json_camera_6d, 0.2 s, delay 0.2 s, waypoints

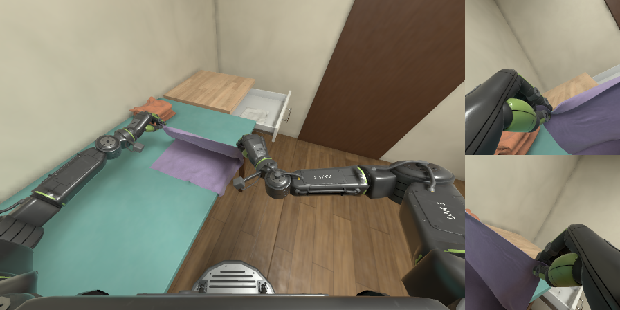R 30 -35 588, -32 -7 94, -14 -98 -12, 0, tips 16 42 125, 21 53 126, 4 48 126, -12 47 122, -27 49 109. L -308 -133 680, 35 -4 93, -18 98 11, 0, tips 14 -43 124, 21 -52 126, 3 -50 127, -13 -47 122, -28 -49 110. Base. Head 0 48. Camera 1363, 0 -67 -74
{"right": {"position": [0.030, -0.035, 0.588], "rotation": [-0.935, 0.173, -0.310, -0.142, -0.983, -0.118], "gripper": 0.000, "thumb": [0.016, 0.042, 0.125], "index": [0.021, 0.053, 0.126], "middle": [0.004, 0.048, 0.126], "ring": [-0.012, 0.047, 0.122], "little": [-0.027, 0.049, 0.109]}, "left": {"position": [-0.308, -0.133, 0.680], "rotation": [0.918, 0.206, -0.339, -0.178, 0.978, 0.112], "gripper": 0.000, "thumb": [0.014, -0.043, 0.124], "index": [0.021, -0.052, 0.126], "middle": [0.003, -0.050, 0.127], "ring": [-0.013, -0.047, 0.122], "little": [-0.028, -0.049, 0.110]}, "base": [0.000, 0.000, 0.000], "head": [0.001, 0.837]}

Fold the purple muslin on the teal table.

{"right": {"position": [0.018, 0.000, 0.584], "rotation": [-0.944, 0.150, -0.293, -0.120, -0.986, -0.120], "gripper": 0.000, "thumb": [0.017, 0.061, 0.117], "index": [0.020, 0.040, 0.121], "middle": [0.004, 0.043, 0.123], "ring": [-0.012, 0.047, 0.121], "little": [-0.027, 0.049, 0.109]}, "left": {"position": [-0.319, -0.099, 0.676], "rotation": [0.928, 0.189, -0.320, -0.160, 0.980, 0.116], "gripper": 0.000, "thumb": [0.017, -0.061, 0.117], "index": [0.020, -0.039, 0.121], "middle": [0.004, -0.043, 0.123], "ring": [-0.013, -0.047, 0.122], "little": [-0.028, -0.049, 0.109]}, "base": [0.000, 0.000, -0.001], "head": [0.009, 0.840]}
